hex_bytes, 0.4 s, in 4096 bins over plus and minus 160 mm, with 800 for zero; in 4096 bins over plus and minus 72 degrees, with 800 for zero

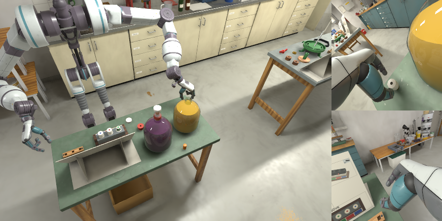R -698 1021 656, 63 75 -20, -30 0 -95, 24, tips 21 27 153, 22 89 155, 8 54 93. L 178 1096 1146, -1 100 0, -100 -1 0, 29, tips 21 -24 153, 22 -92 155, 8 -54 93. Base. Camera 1185, 1 74 68, 100 -1 0

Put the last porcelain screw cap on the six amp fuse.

800800800800800800CB98008008008008008008008008007FB7F083A8008007FAC18800800800800800800800800800800800800
